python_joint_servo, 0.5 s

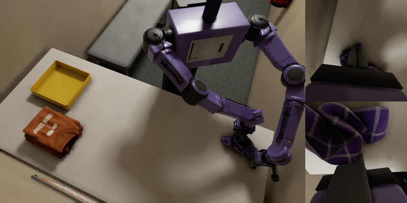R joints 82 -19 62 56 -60 -76 123, 441 155 13, 0 0 -100, -46 -89 0, 5. L joints 88 17 56 52 -45 -73 -151, 619 169 26, -3 -4 -100, -34 -94 5, 6. Torso joints 776. Base. Camera 737 -414 1093, -47 12 -87, 21 98 2
right.servo_j([1.437, -0.325, 1.074, 0.980, -1.050, -1.331, 2.152])
right.gripper.move(0.005)
left.servo_j([1.530, 0.292, 0.972, 0.906, -0.779, -1.274, -2.636])
left.gripper.move(0.006)
torso.move(0.776)
base.move(0.000, 0.000, 0.000)

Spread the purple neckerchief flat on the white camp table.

right.servo_j([1.497, -0.274, 1.095, 1.081, -1.032, -1.338, 2.123])
right.gripper.move(0.004)
left.servo_j([1.591, 0.298, 0.948, 0.965, -0.775, -1.280, -2.532])
left.gripper.move(0.007)
